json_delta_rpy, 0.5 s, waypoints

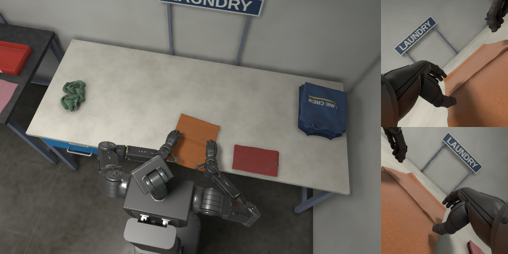R 474 -168 856, 56 7 -83, 82 10 56, 51, tips 12 8 105, 18 72 105, 4 71 105, -11 72 102, -24 74 92. L 496 25 855, 54 -14 -83, -80 20 -56, 50, tips 12 -8 105, 18 -71 105, 3 -71 105, -11 -71 102, -24 -74 92. Base. Camera -220 -154 2467, 45 6 -89, 18 -98 2

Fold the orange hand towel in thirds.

{"right": {"position": {"x": -2.9, "y": 1.0, "z": 0.9}, "rotation": {"roll": 0.0, "pitch": 0.1, "yaw": 0.0}, "grip": 0.69, "thumb": {"thumb_x": 0.1, "thumb_y": -2.7, "thumb_z": -0.1}, "index": {"index_x": 0.0, "index_y": 2.0, "index_z": -0.1}, "middle": {"middle_x": 0.0, "middle_y": 1.0, "middle_z": 0.0}, "ring": {"ring_x": 0.0, "ring_y": 0.9, "ring_z": -0.1}, "little": {"little_x": 0.1, "little_y": 1.7, "little_z": -0.6}}, "left": {"position": {"x": -1.1, "y": 1.5, "z": 1.3}, "rotation": {"roll": 0.0, "pitch": 0.1, "yaw": 0.0}, "grip": 0.69, "thumb": {"thumb_x": 0.1, "thumb_y": 3.3, "thumb_z": -0.1}, "index": {"index_x": 0.0, "index_y": -2.6, "index_z": -0.1}, "middle": {"middle_x": 0.0, "middle_y": -2.6, "middle_z": -0.1}, "ring": {"ring_x": 0.0, "ring_y": -2.5, "ring_z": -0.1}, "little": {"little_x": 0.3, "little_y": -1.7, "little_z": 0.1}}, "base": {"forward": 0.1, "left": -0.5, "turn_left": 0.0}}
